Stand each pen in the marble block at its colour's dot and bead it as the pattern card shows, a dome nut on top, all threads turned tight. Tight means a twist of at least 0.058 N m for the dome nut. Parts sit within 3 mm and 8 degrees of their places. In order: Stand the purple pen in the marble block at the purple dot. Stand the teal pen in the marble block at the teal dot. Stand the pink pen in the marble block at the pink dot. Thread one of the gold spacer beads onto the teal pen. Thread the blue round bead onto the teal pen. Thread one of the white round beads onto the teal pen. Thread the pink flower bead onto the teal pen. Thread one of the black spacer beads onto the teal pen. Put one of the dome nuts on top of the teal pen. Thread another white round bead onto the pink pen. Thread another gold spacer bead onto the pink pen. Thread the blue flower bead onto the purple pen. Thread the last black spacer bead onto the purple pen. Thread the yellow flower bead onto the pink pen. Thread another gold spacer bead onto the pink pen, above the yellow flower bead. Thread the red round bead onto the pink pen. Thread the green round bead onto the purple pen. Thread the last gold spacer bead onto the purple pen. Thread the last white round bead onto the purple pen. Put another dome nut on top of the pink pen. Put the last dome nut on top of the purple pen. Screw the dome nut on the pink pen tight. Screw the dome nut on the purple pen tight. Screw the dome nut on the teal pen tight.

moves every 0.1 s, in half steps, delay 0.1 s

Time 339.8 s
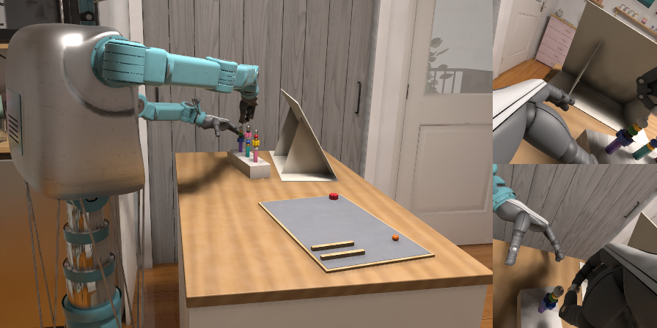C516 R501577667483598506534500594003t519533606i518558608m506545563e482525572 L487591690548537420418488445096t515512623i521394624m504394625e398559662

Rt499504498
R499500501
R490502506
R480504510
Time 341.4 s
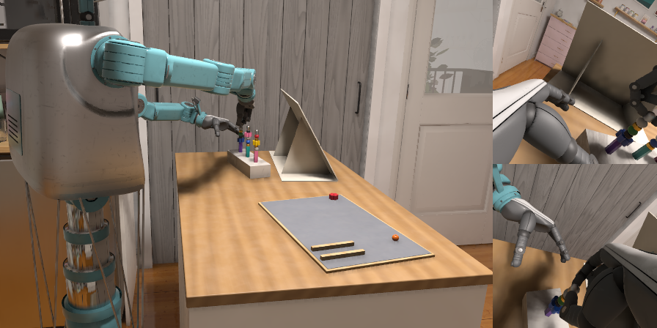C516 R498580669483598506535500594003t518533606i518558608m506545563e481526573 L487591690548537420418488445096t515512623i521394624m504394625e398559662

R500488500
hold
hold
hold
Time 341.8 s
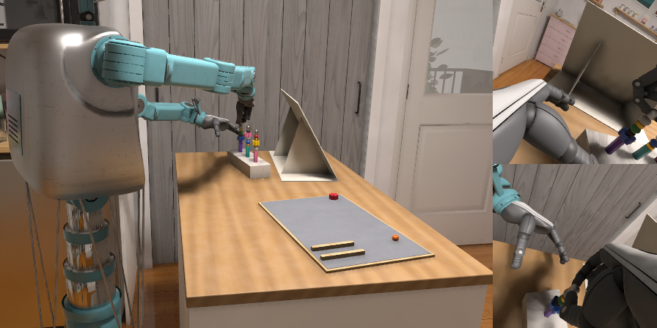C516 R498578669483598506535500594003t518533606i518558608m506545563e481526573 L487591690548537420418488445096t515512623i521394624m504394625e398559662

R500506500
R500512500
hold
hold
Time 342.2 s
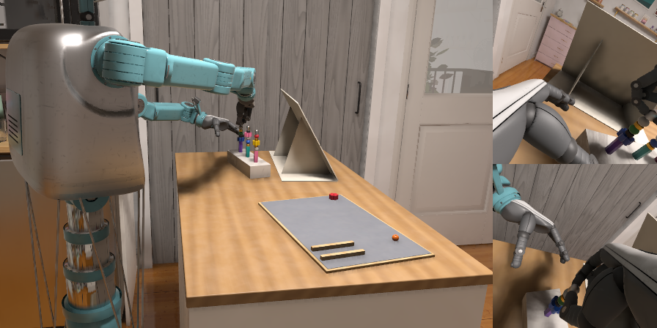C516 R498579669483598506535500594003t518533606i518558608m506545563e481526573 L487591690548537420418488445096t515512623i521394624m504394625e398559662

hold
hold
hold
R499500499
hold
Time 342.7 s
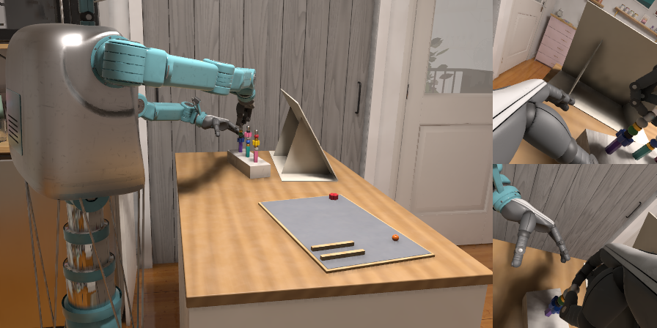C516 R497579669483598506535500594003t518533606i518558608m506545563e481526573 L487591690548537420418488445096t515512623i521394624m504394625e398559662

hold
hold
Rt500502499i501497498
Rt500501500i500499500
Rt500499500i500501500
